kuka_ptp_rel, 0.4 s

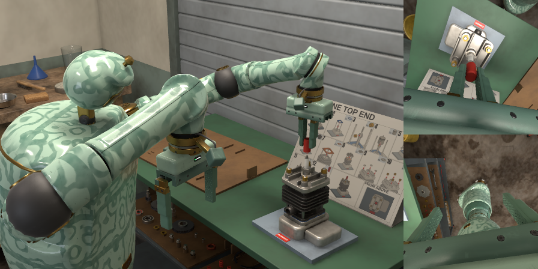R joints 144 49 -99 108 -103 133 -142, 400 -231 345, 0 0 -100, -44 -90 0, 110. L joints 119 35 -88 68 152 -138 -31, 581 267 282, 0 0 -100, -89 46 0, 18. Torso joints 279. Base. Camera 647 -1035 833, -24 89 -38, 97 25 -3

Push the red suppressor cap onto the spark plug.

L: PTP_REL {A1 -1.09, A2 0.30, A3 0.51, A4 0.37, A5 -1.11, A6 0.79, A7 -0.55}
L: GRIP(12.8)
